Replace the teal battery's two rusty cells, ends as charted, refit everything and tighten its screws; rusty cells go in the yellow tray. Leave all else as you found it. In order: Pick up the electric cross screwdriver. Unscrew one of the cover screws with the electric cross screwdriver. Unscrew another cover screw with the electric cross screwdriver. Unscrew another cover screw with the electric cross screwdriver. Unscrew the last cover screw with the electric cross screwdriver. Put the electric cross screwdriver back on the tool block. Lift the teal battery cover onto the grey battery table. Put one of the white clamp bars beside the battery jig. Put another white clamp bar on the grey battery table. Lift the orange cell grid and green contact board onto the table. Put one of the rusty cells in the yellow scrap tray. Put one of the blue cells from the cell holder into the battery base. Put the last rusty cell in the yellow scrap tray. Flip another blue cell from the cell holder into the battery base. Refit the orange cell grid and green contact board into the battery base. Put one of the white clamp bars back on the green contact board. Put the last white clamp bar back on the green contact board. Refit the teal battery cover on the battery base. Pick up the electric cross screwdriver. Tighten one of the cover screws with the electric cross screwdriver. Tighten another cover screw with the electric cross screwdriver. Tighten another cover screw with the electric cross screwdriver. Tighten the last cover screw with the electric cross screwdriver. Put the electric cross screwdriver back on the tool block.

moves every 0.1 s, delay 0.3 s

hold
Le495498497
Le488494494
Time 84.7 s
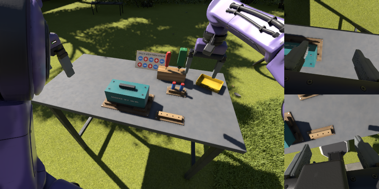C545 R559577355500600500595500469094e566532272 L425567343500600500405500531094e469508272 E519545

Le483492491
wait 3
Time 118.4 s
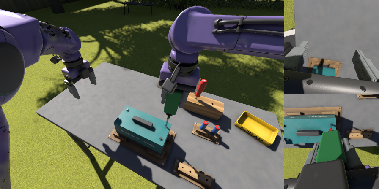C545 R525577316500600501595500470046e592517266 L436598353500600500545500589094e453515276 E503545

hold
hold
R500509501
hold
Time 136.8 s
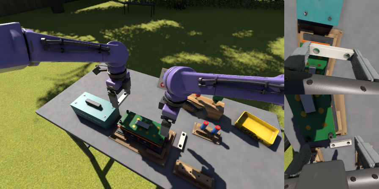C545 R524607316500600500544500590094e603545283 L477606347500600499545501589085e430520283 E503545

R462527506e466511519 L490543552
R481550504e483522518 L493557535
R495557502e496526514 L497563518
R501551500e500524511 L500559508
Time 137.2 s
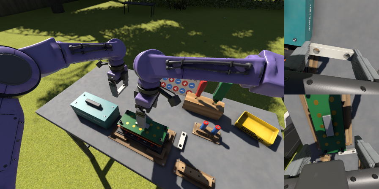C545 R504600319501600499544500590094e584538290 L472614370500600499545501589085e435535297 E503545

R501541499e500521509 L501545502
R500532499 L500531500
R500521500 L500516499
hold
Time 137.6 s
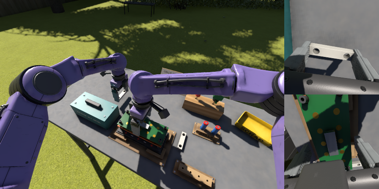C545 R501617320500600500544500590094e579545295 L470634377500600499545501589085e439550304 E503545

R501503500
hold
hold
R500500500500500500485
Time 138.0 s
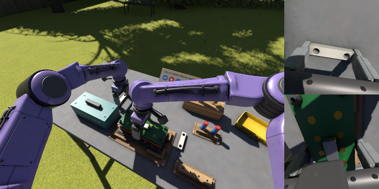C545 R501624320500600500544500590094e579549297 L471640377500600500545500589085e440554305 E503545

hold
hold
L500500500
hold
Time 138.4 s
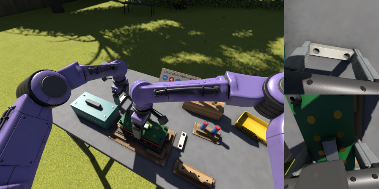C545 R501624320500600500544500590085e579549297 L471640377500600500545500589085e440554305 E503545

hold
R500490500
R500479500
R500469500
R500465500e502485493
R500463501e502486493
R503464505
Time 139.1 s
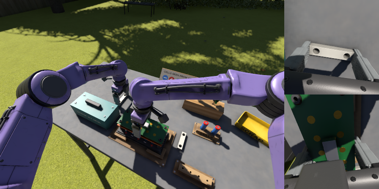C545 R501620320500600500544500590085e579548296 L471640377500600500545500589085e440554305 E503545

R513474520
R525488537
R535505552e514517504
R540518558e513525507
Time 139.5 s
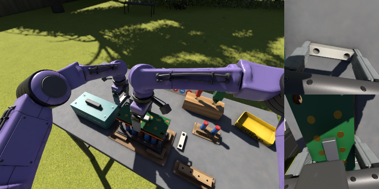C545 R501608321500600500544500590085e580543294 L471640377500600500545500589085e440554305 E503545

R541526560e510530509
R540531558e506530509
R533542549e502532510
R525554536e501534509
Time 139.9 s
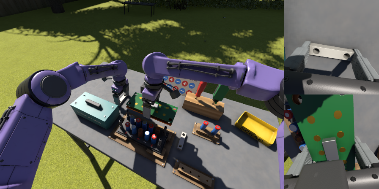C545 R512610337500600499544501590085e584546294 L470640377500600500545500589085e439554305 E503545

R514561520e498534509
R506559509e499531506
R500546502
R499532500
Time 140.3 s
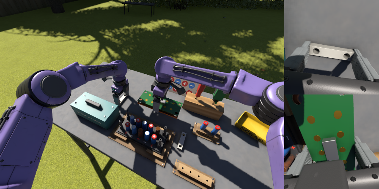C545 R523625353500600499544501590085e585557297 L470640377500600500545500589085e439554305 E503545

R499516499
hold
R500501499500500500504
hold
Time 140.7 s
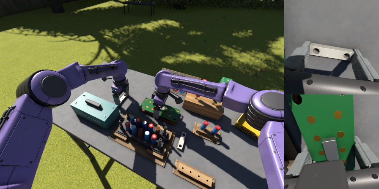C545 R524640355500600500544500590085e584566299 L471640377500600500545500589085e440554305 E503545

hold
hold
hold
R500500500
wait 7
R500500500500500500510 L500500500500500500510
hold
hold
hold
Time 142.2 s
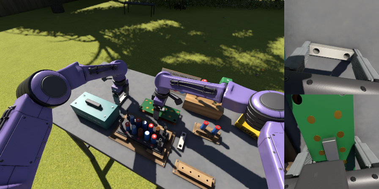C545 R524640354500600500544500590085e584566299 L471640377500600500545500589085e440554305 E503545

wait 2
R500498500
R500490500
R499482500
R500476500
R500477499
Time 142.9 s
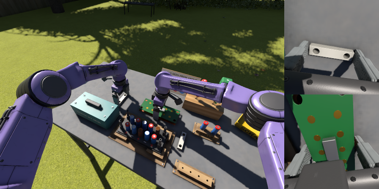C545 R524640354500600500544500590094e584566299 L471640377500600500545500589094e440554305 E503545

R500484500
hold
hold
hold
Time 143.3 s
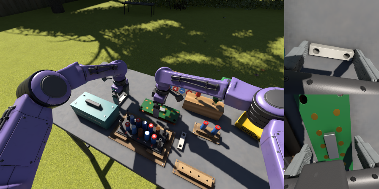C545 R524633355500600500544500590094e585562299 L471640377500600500545500589094e440554305 E503545

R499485498500500500460
R497470494500500500460e503487496
R490452484500500500460e503476493
R482445472500500500473e502470491
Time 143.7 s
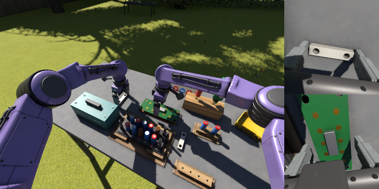C545 R524632354500600500544500590094e584561299 L471640377500600500545500589094e440554305 E503545

R473446459e499465489
R467452449e496465489
R463458443e493466488
R462461440e489467488
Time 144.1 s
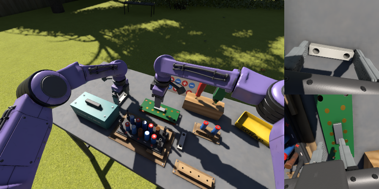C545 R520616349500600500544500590031e585555297 L470640377500600500545500589094e439554305 E503545

R461468439e485469489
R462480441e483475491
R471511455e486492500
R482542472500501500500e490511509
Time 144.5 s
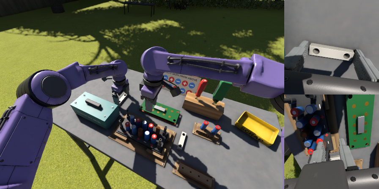C545 R508602330500600501544500590031e584543293 L471640377500600500545500589094e440554305 E503545

R492561487e495524515
R497561496e497527515
R500550498
R500538499
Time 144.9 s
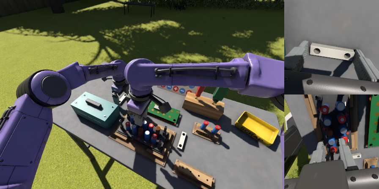C545 R499606316500600501545499589031e579538292 L471640377500600500545500589094e440554306 E503545

R500523499
hold
R500503500
hold
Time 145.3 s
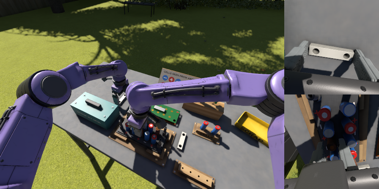C545 R499623315500600500545500589031e578546296 L471640377500600500545500589094e440554305 E503545

hold
R500500500500500500481
hold
hold
hold
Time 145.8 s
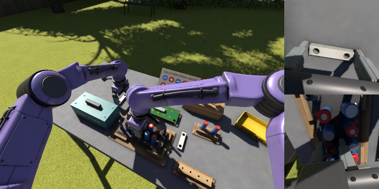C545 R499625315500600500545500589031e578548297 L471640377500600500545500589094e440554305 E503545

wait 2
R500485500
R500469500e503486493
R500446500e504477488
R501433500e503472485
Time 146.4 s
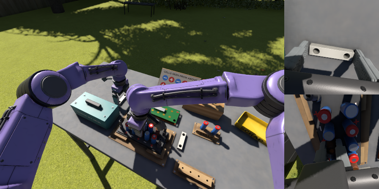C545 R499625315500600500545500589020e578548297 L471640377500600500545500589094e440554305 E503545

R504424500e504468481
R511427500e508469479
R532446502e526481479
R555470504e545495478
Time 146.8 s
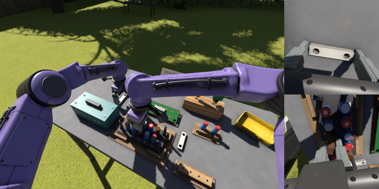C545 R499610315500600501545500589019e579541293 L471640377500600500545500589094e440554305 E503545

R572492505e559508477
R580504506e562516474
R581508506e560520471
R580509506e556524468
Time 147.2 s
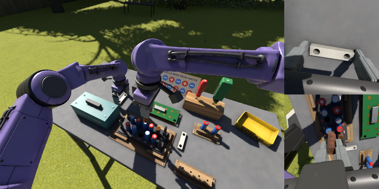C545 R508590316500600501545499589019e587534286 L471640377500600500545500589094e440554305 E503545

R579509506e552526466
R580510506e547528464
R581510506e542528462
R581510506e536529462
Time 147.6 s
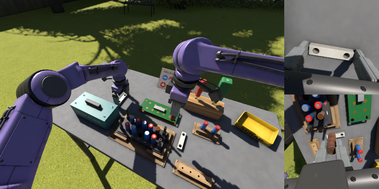C545 R534592318499600501545500589019e607540277 L470640377500600500545500589094e439554305 E503545

R580510506e531529462
R580509506e526529464
R580510506
R581510506
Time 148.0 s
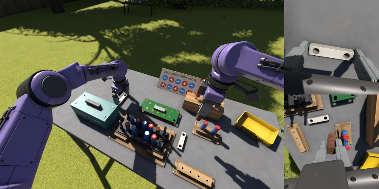C545 R560595321499600501545500589019e622550264 L470640377500600500545500589094e439554305 E503545

R581510506499499499500
R581509506
R580509506
R580510506
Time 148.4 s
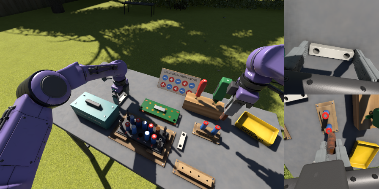C545 R587598323499600501545500589019e630559253 L470640377500600500545500589094e439554305 E503545

R580511506
R577515505
R562531504
R544548503
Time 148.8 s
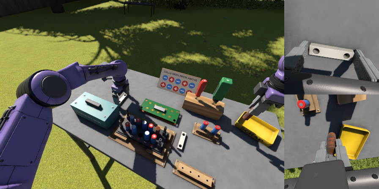C545 R614601326499600500544501590019e633564246 L470640377500600500545500589094e439554305 E503545

R524555502
R511550501
R503541500
R500533499
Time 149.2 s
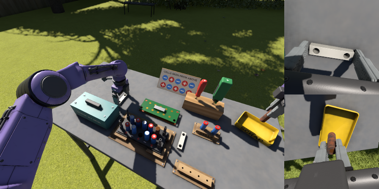C545 R636609328499600500544501590019e634567245 L470640377500600500545500589094e439554305 E503545

R500521499
hold
R500503500
hold
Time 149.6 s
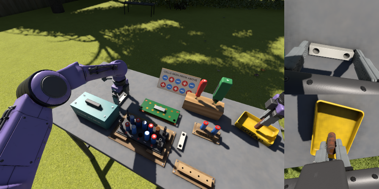C545 R639625328500600500544500590019e634569244 L470640377500600500545500589094e439554305 E503545

hold
R500500500500500500511
hold
hold
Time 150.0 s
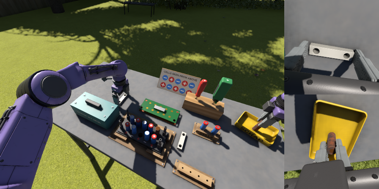C545 R639627328500600500544500590019e634570244 L471640377500600500545500589094e440554305 E503545

hold
R499486500
R499472500
R497452500
R492443498e499492502
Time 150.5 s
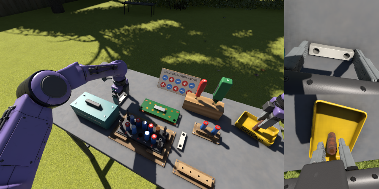C545 R639627328500600500544500590030e634570244 L471640377500600500545500589094e440554305 E503545

R473451496e500496501
R452470494e500499498
R436491492
R429504491
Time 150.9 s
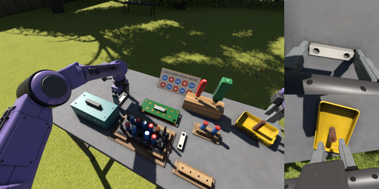C545 R637612328500600500544500590030e634568244 L470640377500600500545500589094e439554305 E503545

R426510490
R426512490
R427512490
R430511490
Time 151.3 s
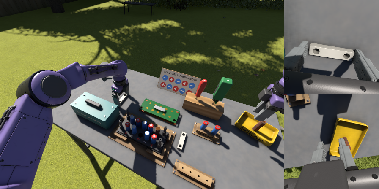C545 R617608325501600500544499590030e634567244 L471640377500600500545500589094e440554305 E503545

R441510491
R455507494
R473505496
hold
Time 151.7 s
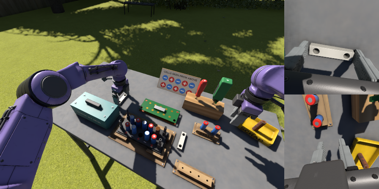C545 R593612322501600500544500590030e633565247 L471640377500600500545500589094e440554305 E503545

hold
hold
hold
R499514500
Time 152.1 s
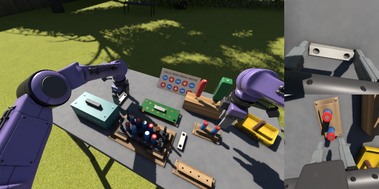C545 R584613320500600500544500590030e632563251 L471640377500600500545500589094e440554305 E503545

R499528500500501500500
R499538499
R500536500
R500524500
R500512500
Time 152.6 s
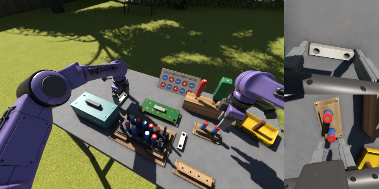C545 R584617320500600500545500590030e632564252 L471640377500600500545500589094e440554305 E503545

hold
hold
hold
R500499500500500500481
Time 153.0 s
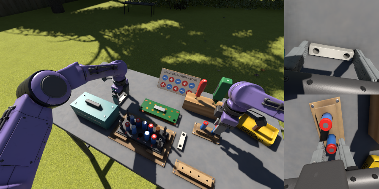C545 R584627320500600500545500589030e632566252 L470640377500600500545500589094e439554305 E503545

hold
hold
hold
hold
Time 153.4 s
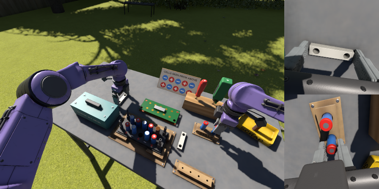C545 R584627320500600500545500589020e632566252 L470640377500600500545500589094e439554305 E503545

hold
R500485500
R499468500
R497447500e498488501
R491435499e496483505
R473437498
R452448498
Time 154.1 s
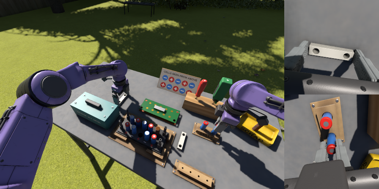C545 R584623320500600500545500589019e632565251 L470640377500600500545500589094e439554305 E503545

R435461497
R426470496
R423474496e466466538
R423476495e460467538
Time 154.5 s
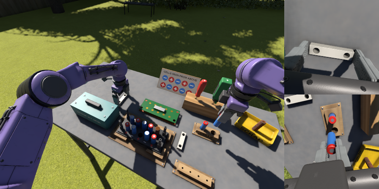C545 R576603320500600500545500589019e629558256 L470640377500600500545500589094e439554305 E503545

R422476496e456468536
R422476496e450467533
R421476496e446469530
R422476496e442471526
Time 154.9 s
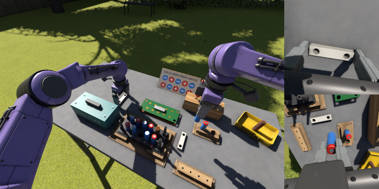C545 R552593318501600500545500589019e618545268 L471640377500600500545500589094e440554305 E503545

R422476496e438474523
R424480496e437479519
R433500496e446491519
R446525497
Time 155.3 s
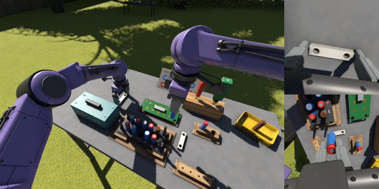C545 R526585317501600500545500589019e600534279 L471640377500600500545500589094e440554305 E503545

R467552499
R485569500e492527522
R497577501e501534522
R500577500e502535520
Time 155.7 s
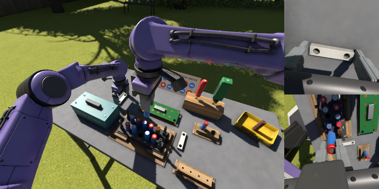C545 R503583315501600500545500589019e581529285 L471640377500600500545500589094e440554305 E503545

R500565500e501530516
R500550499e500523512
R500529500
hold
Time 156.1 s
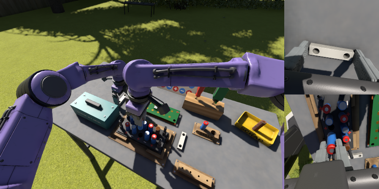C545 R499607315501600500545500589019e578539292 L470640377500600500545500589094e439554305 E503545

hold
hold
hold
R500504500
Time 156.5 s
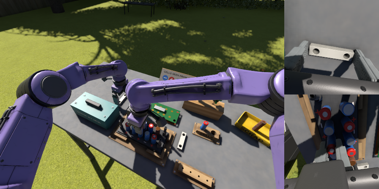C545 R499620315500600500545500589019e578545295 L471640377500600500545500589094e440554305 E503545

R500509500
R500513500
R500513500
R500509500
hold
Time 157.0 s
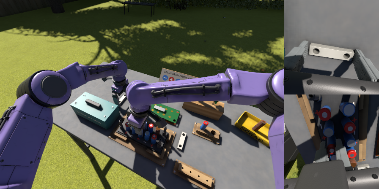C545 R499622315500600500545500589019e578546296 L471640377500600500545500589094e440554305 E503545

hold
hold
R500500499500499500511
hold
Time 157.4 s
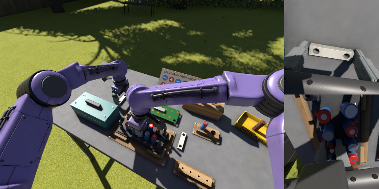C545 R499625315500600500545500589019e577547296 L471640377500600500545500589094e440554305 E503545

hold
hold
hold
hold
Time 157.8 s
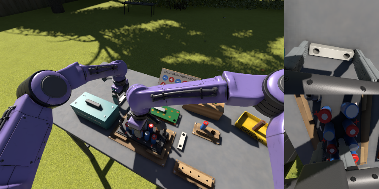C545 R499625315500600500544500590030e577547296 L471640377500600500545500589094e440554305 E503545

R500487500
R500472500e503488494
R500452501e504479489
R503442500e506476486
R518442501e518476482
R535452502e531482479
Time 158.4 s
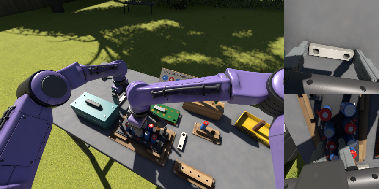C545 R499620315500600500544500590030e578545295 L471640377500600500545500589094e440554305 E503545

R549471504e543493479
R553492504e544504482
R539522503e533515493
R521547502e518523504
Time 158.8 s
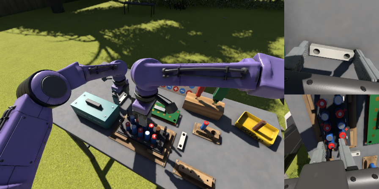C545 R506601316500600500544500590030e583538290 L471640377500600500545500589094e440554305 E503545

R506558501e506526512
R501554501e501524512
R500543500e500520510
R501533499e500515507
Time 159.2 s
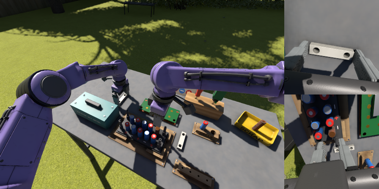C545 R517608317500600500544500590030e595541287 L470640377500600500545500589094e439554305 E503545

R500520499e500511505
Re500505502
hold
hold
